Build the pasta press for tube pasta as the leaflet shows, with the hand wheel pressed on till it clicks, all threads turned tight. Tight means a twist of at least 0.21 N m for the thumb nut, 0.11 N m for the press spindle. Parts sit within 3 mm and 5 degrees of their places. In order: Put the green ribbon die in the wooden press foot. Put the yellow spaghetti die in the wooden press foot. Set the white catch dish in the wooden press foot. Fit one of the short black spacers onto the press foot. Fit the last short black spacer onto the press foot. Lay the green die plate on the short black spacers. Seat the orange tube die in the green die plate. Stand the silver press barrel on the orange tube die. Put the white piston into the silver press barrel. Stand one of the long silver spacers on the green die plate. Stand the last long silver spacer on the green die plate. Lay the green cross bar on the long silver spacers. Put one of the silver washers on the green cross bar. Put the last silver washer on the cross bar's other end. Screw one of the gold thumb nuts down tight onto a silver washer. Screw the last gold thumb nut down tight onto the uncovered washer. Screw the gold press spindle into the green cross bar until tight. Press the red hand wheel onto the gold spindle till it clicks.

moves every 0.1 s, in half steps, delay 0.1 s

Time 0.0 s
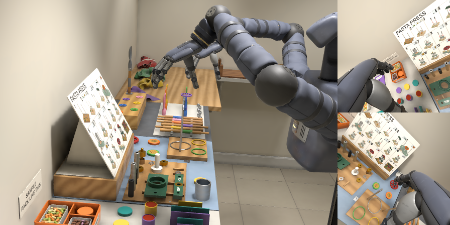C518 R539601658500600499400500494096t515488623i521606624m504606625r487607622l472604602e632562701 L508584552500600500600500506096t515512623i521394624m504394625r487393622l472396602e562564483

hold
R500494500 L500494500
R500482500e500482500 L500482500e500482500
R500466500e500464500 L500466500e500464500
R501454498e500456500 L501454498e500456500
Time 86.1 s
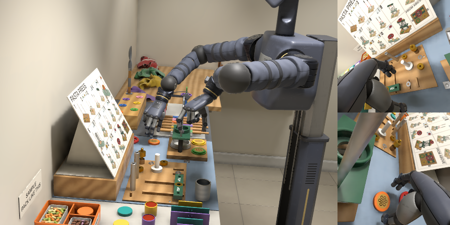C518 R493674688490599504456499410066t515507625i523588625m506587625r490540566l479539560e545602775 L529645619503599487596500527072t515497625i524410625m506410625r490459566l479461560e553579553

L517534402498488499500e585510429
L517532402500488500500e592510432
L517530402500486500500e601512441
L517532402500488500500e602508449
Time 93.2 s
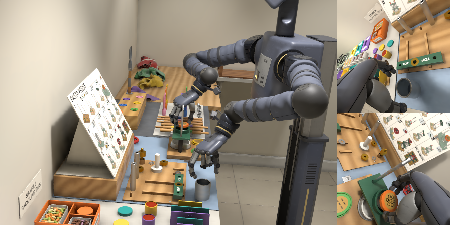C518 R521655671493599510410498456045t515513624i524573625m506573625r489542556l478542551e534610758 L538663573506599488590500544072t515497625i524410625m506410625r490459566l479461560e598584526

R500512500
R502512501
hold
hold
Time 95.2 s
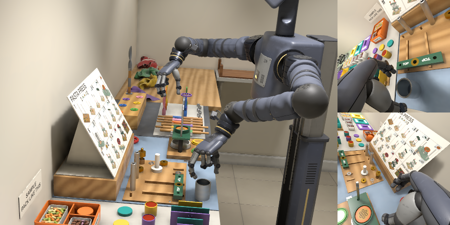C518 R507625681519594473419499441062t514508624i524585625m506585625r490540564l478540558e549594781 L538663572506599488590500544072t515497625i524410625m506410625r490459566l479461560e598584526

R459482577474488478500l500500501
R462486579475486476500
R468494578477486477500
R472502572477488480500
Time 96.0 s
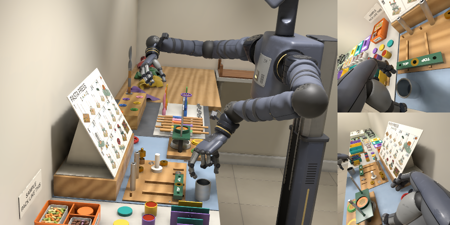C518 R493622710548573452430500429062t514508624i524585625m506585625r490540566l478539560e557597786 L538663573506599488590500544072t515497625i524410625m506410625r490459566l479461560e598584526

R500500500500500500500
hold
L499502502t500497500i500503500m500503500
L499512502t500494500i500504500l500500499
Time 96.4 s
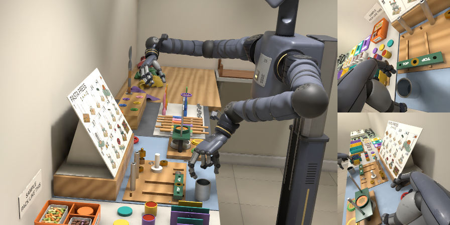C518 R493622710548573452430500429062t514508624i524585625m506585625r490540566l478539560e557597786 L538663572506599488590500544072t515497625i524410625m506410625r490459566l479461560e598584526

R501498498 L497524500t500498500i500502500l500500499
L498536499499500502500t500492500i500505500m500504499
L500542500t499501500i501500500m500501500l500500501
L502534501i500499500m500499500
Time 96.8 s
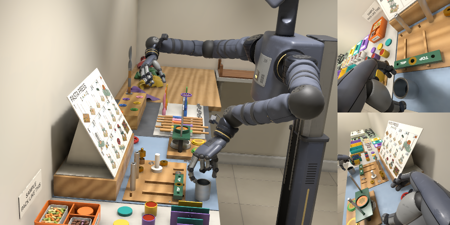C518 R493622710548573452430500429062t514508624i524585625m506585625r490540566l478539560e557597786 L537668572506599487590500544063t516492625i523414625m506414625r490459566l479461559e595586527

L500522500
R502500501 L500510500t500501500
hold
hold
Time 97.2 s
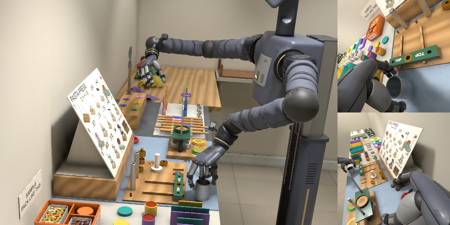C518 R493622710548573452430500429062t514508624i524585625m506585625r490540566l478539560e557597786 L537673573506599487590501544065t515493625i524413625m506413625r490459566l478461560e593588528

hold
Lt500496500i500505500m500505500
hold
Lt500496500i500505500m500505500
Lt500496500i500505500m500505500
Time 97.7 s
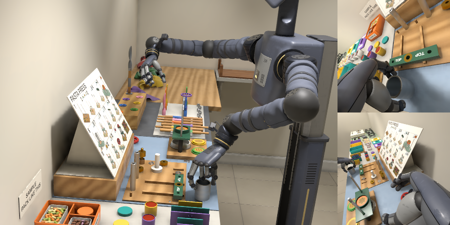C518 R494622710548573452430500429062t514508624i524585625m506585625r490540566l478539560e557597786 L537673573506599487590501544058t515490625i523418625m506417625r490459566l478461560e593588528

Lt500496500i500505500m500505500
Lt500496500i500505500m500505500
Lt500496500i500499500m500499500
Lt500496500i500498500m500498500
Lt500495499i500503500m500503499l500500499
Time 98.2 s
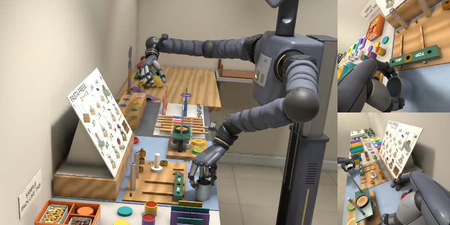C518 R494622710548573452430500429062t514508624i524585625m506585625r490540566l478539560e557597786 L537673573506599487590501544049t515485625i524421625m506421625r490459566l478461560e593588528

Lt501489498i500507499m500508498r500500497l501500497
Lt501484497i499510499m500510498
Lr500500497l501499497
L500490500t501483497i499509499m500509498r500500497l501499497
L500472500
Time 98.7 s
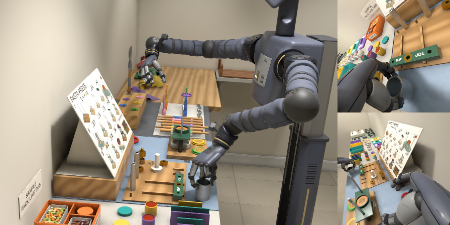C518 R494622710548573452430500429062t514508624i524585625m506585625r490540566l478539560e557597786 L537673573506599487590500544046t515484624i524423625m506423625r490459562l479460556e593588528

L498452509r500500497l500500498
L496436522
L490432543r500499497l500500498
L483434565
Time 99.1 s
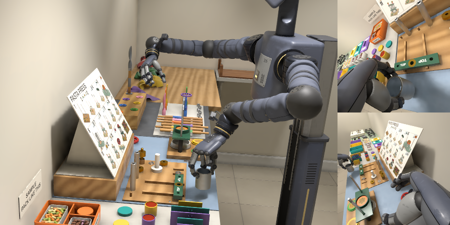C518 R494622710548573452430500429062t514508624i524585625m506585625r490540566l478539560e557597786 L537664575506599487590501544045t515484624i524424625m506423625r490459559l479460554e595586527

L480438578500504500500
L481440584501510498500r500499498l500499499e412476536
Re500500500 L483440585500512500500e413470544
L484442586500514500500e417470550
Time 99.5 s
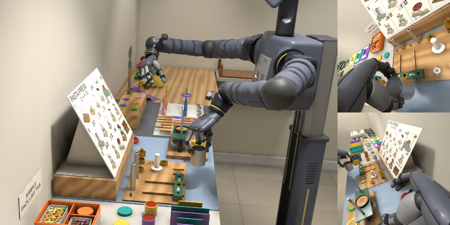C518 R493622710548573452430500429062t514508624i524585625m506585625r490540566l478539560e557597786 L532649593505599487592500540045t515484624i524424625m506423625r490458557l478459552e579582533

L484442586500514500500r499499499l500499499e421472558
L483442585500514500500e428466558
L484442583501514498500e437462560
L486440585501514498500e441466563
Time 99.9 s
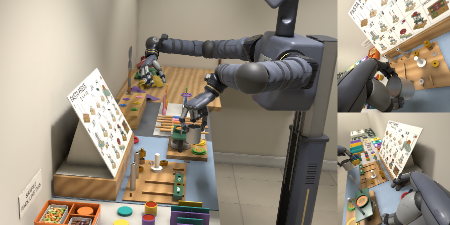C518 R493622710548573452430500429062t514508624i524585625m506585625r490540566l478539560e557597786 L529636612504599487595500530045t515484624i524424625m506423625r490457556l478458551e561575545

L487440586500512500500e444464570
L488444584500512500500e451462574
L487444586500510500500e460446578
L489444587e467434586
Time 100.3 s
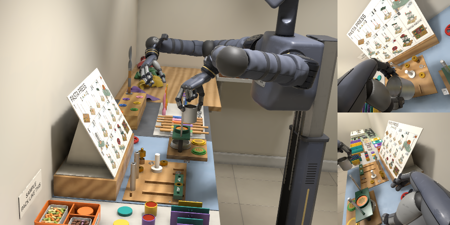C518 R494622710548573452430500429062t514508624i524585625m506585625r490540566l478539560e557597786 L526625628503599486598500522045t515484624i524424625m506423625r489457556l478458551e548567560

L492446590e475430592
L491452591e484434593
L492464592e484458593
L494480594502500501500e481484594
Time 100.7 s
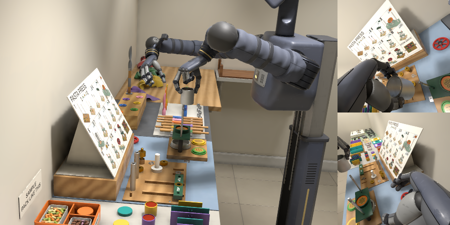C518 R494622710548573452430500429062t514508624i524585625m506585625r490540566l478539560e557597786 L523613651503599486598500520045t515484624i524424625m506423625r489457556l478458551e542552580

L493512585e480504585
L495548569
L498576549
L500590530e476568537
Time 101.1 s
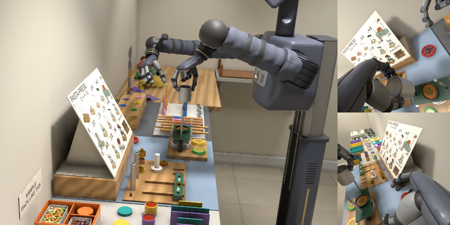C518 R494622710548573452430500429062t514508624i524585625m506585625r490540566l478539560e557597786 L522619668503599486598500520045t515484624i524424625m506423625r489457556l478458551e538553600

L501594516e474602518
L501590506e479620504
L502576504e488608499
Re500498500 L502554501e497582498
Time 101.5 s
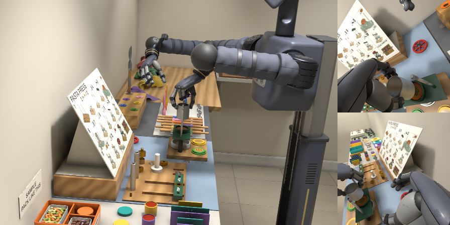C518 R493622710548573452430500429062t514508624i524585625m506585625r490540566l478539560e557597786 L522640672503599486598500520045t515484624i524424625m506423625r489457556l478458551e533573605

L503532500e501552498
L501512498e501522498
hold
L500498500
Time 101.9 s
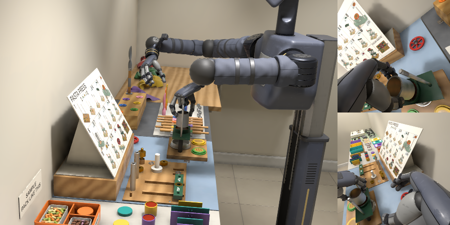C518 R494622710548573452430500429062t514508624i524585625m506585625r490540566l478539560e557596786 L522646672503599486598500520045t515484624i524424625m506423625r489457556l478458551e533586605

hold
hold
L501498498
L500504497502500501500
L498510499
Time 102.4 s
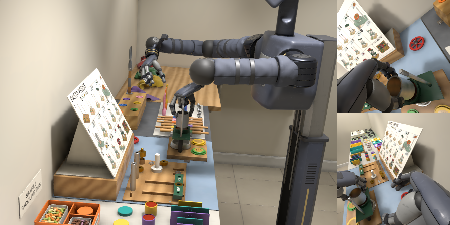C518 R494622710548573452430500429062t514508624i524585625m506585625r490540566l478539560e557596786 L522646672502599487598500520045t515484624i524424625m506423625r489457556l478458551e533586605

L500514500
L502514501e502520501
L503510500
hold
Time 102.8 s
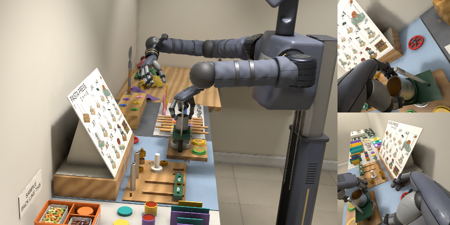C518 R493622710548573452430500429062t514508624i524585625m506585625r490540566l478539560e557596786 L522649672502599487598500520045t515484624i524424625m506423625r489457556l478458551e533588604

hold
L500498500
hold
L500500500t500491499i499505499m500504499
L500498500t501500500i500500501m500501500
Lt500501500i500498500m500498500
L501496498t500502500i500497500m500497500
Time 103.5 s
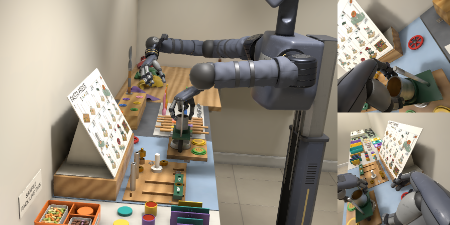C518 R494622710548573452430500429062t514508624i524585625m506585625r490540566l478539560e557596786 L522649672502599487598501520048t516485624i524423626m506423625r489457556l478458551e533589604

L501488498t500503500i500496500m500496500
L500476500t500506500i500494500m500494500r500501502l500501501
L500460497r501503503l500500503e498468496
Re499496502 L499440489500502500500r500502506l500501504e499430489
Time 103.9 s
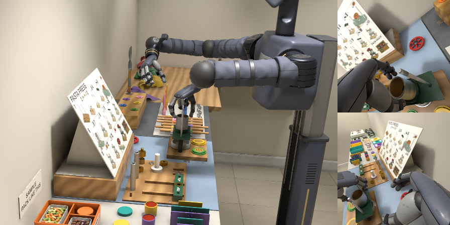C518 R494622710548573452430500429062t514508624i524585625m506585625r490540566l478539560e557596786 L522646672502599487598500520058t516490624i524417626m506417625r490458557l478459552e533588604

L496442469500504500500r500501504l501503504e503412470
L491460446500504500500l501502505e508438443
Re500506497 L486484426503504500500t499500500r500500502e515472418
L480512411503506500500r500500502e520496402
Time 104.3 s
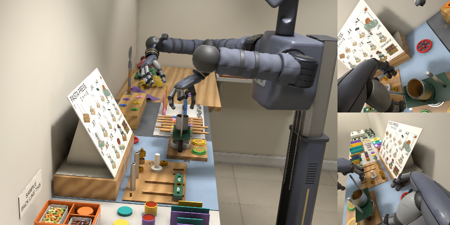C518 R494622710548573452430500429062t514508624i524585625m506585625r490540566l478539560e557595787 L520635663501599487598501517062t516492624i524416626m506415625r490460562l478461557e533573597

L473526407503506500500r500500502l501500502
L471532410503506500500r500500502
L470536414500506500500r500500502
L467536414500506500500r500500502
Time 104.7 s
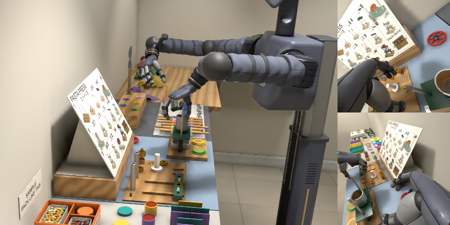C518 R493622710548573452430500429062t514508624i524585625m506585625r490540566l478539560e557597786 L514641643501599490599500513062t515492624i524416626m506415625r490460564l479461560e539574575

L460536417503506500500
L456536419503506500500
L454536425502504501500
L453536434502504501500
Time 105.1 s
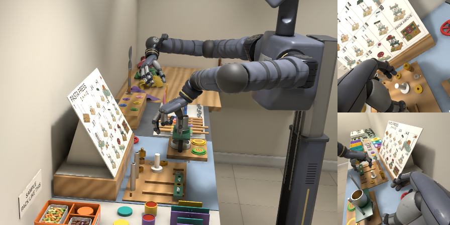C518 R494622710548573452430500429062t514508624i524585625m506585625r490540566l478539560e557597786 L506649625501600491600500508062t515492624i524416626m506415625r490460566l479461560e549579557

L461534450
L476532472
L490522490
L497510498
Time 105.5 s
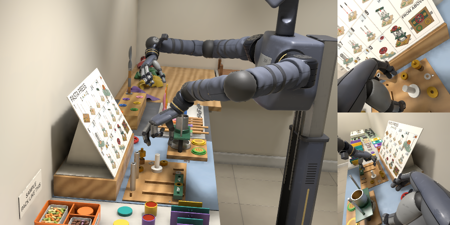C518 R494622710548573452430500429062t514508624i524585625m506585625r490540566l478539560e557597786 L499657616501600491600500507062t515492624i524416626m506415625r490460566l479461560e554583551

hold
hold
L502504501t500496500i500504500m500504500
L502512501t500488500i500512500m500512500
L500520500t500488500i500512500m500512500
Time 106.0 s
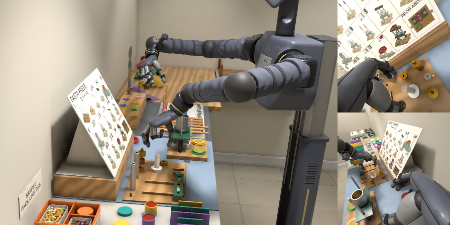C518 R494622710548573452430500429062t514508624i524585625m506585625r490540566l478539560e557597786 L498657616501600491600500507060t515491624i524416626m506416625r490460566l479461560e554584551

L500524500t500489500i500505500m500507500
L502526501t500497500i500505500m500505500
L500526500t500497500
L500522500e496508505
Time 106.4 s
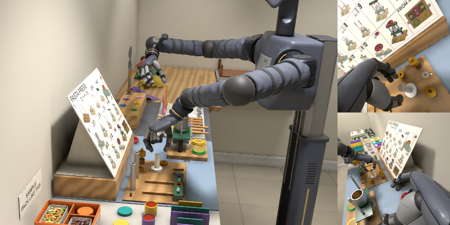C518 R494622710548573452430500429062t514508624i524585625m506585625r490540566l478539560e557597786 L498663616501600491600500507036t515478624i524427626m506428625r490460566l479461560e554587552

L500518500t501488497i499507498m500506498r500500498l500500498e496504505
L499512502t500499500i499500500m500500501r500500501l500500499
L500510500i500498500m500498500r500500501
Lm500497501r500500501l500500501
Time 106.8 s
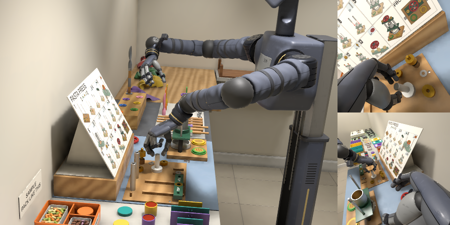C518 R494622710548573452430500429062t514508624i524585625m506585625r490540566l478539560e557597786 L498667616501600491600500507023t515471623i523434625m506433624r490460565l479461559e553588552

hold
hold
Lt500494500i500504500m500505500
hold
Lt500494500i500504500m500505500
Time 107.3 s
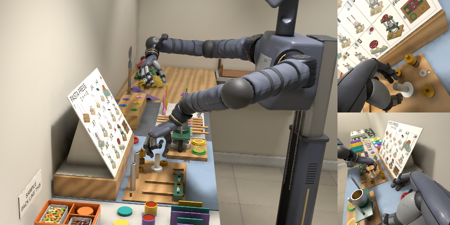C518 R494622710548573452430500429062t514508624i524585625m506585625r490540566l478539560e557597786 L498667616501600491600500507029t515475624i524431625m506431625r490460566l479461560e553589552

Lt500495500i500504500m500505500
Lt500496500i500504500m500505500
Lt500496500i500505500m500505500
Lt500496500i500505500m500505500
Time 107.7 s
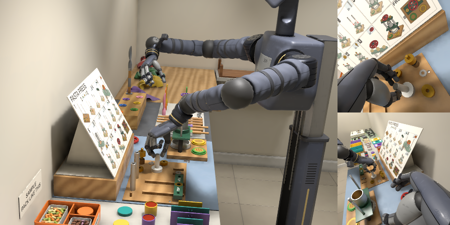C518 R494622710548573452430500429062t514508624i524585625m506585625r490540566l478539560e557597786 L498667616501600491600500507015t515468624i524437625m506438625r490460566l479461560e553589552

Lt500500499i500505500m500501500
Lt500496499i500501500m500502499
Lt501490497i499502499m500504498r500500498l500500499
Lt502485496i499504498m500506497r500500497l501500497
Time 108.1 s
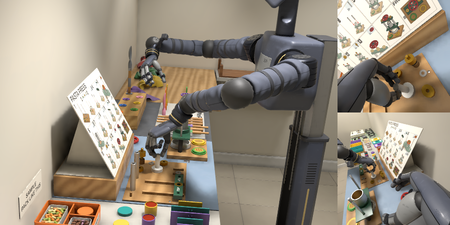C518 R494622710548573452430500429062t514508624i524585625m506585625r490540566l478539560e557597786 L498667616501600491600500507013t515468625i524440626m506440626r490460566l479461560e553589552

Lt501489497m499505498r500500497
L500490500r500500497l501499497
L500474500r500500497
L500454507r500500497l500500498
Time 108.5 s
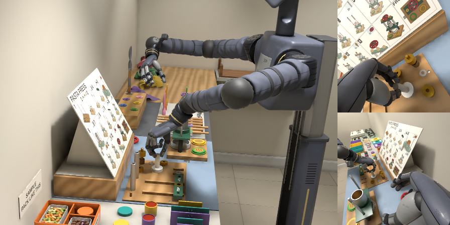C518 R494622710548573452430500429062t514508624i524585625m506585625r490540566l478539560e557597786 L498667616501600491600500507011t515465624i524440625m506441626r490460563l479461556e553589552

L497434518r500500497l500500498
L494426538e481460518
L494430561499500502500r500499497l500499498e467460540
L502438577t501489496m500506497l500499498e461466551
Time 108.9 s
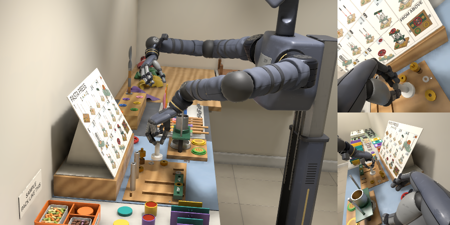C518 R494622710548573452430500429062t514508624i524585625m506585625r490540566l478539560e557597786 L498654620500600492600500507010t515465624i524440625m506441626r490460559l479460554e552582554

L510444583t501488496i499506498e460472562
L518448585r500499499l500499499e464474560
L527450583l500499499e467474563
L536452581t501488496r500499499
